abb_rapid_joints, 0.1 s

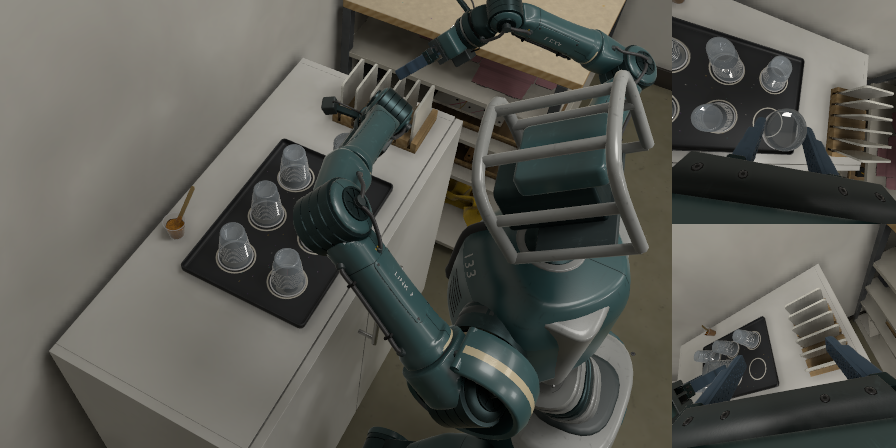R joints 104 96 -73 125 -84 75 42, 404 -372 1024, 65 18 -73, -7 -95 -30, 110. L joints 128 -6 -108 89 -78 59 93, 435 -155 962, 43 -22 -88, -7 -98 21, 51. Torso joints 263. Base. Camera 26 707 2002, 27 -54 -80, -88 -48 3
T_ROB_R: MoveAbsJ [104.2,96.3,-72.9,125.3,-84.2,74.8,42.3], vmax, fine, tool0;
T_ROB_R: g_MoveTo 110.0;
T_ROB_L: MoveAbsJ [127.8,-6.3,-107.8,89.1,-77.5,59.0,93.0], vmax, fine, tool0;
T_ROB_L: g_MoveTo 50.6;
Set_torso [263.1];
Set_base [0.0,0.0,0.0];

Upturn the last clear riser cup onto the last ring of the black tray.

T_ROB_R: MoveAbsJ [109.3,101.1,-76.5,127.5,-88.3,75.7,33.8], vmax, fine, tool0;
T_ROB_L: MoveAbsJ [126.8,-12.3,-111.8,88.2,-81.2,60.1,91.9], vmax, fine, tool0;
T_ROB_L: g_MoveTo 49.3;
Set_base [-0.2,0.0,0.0];
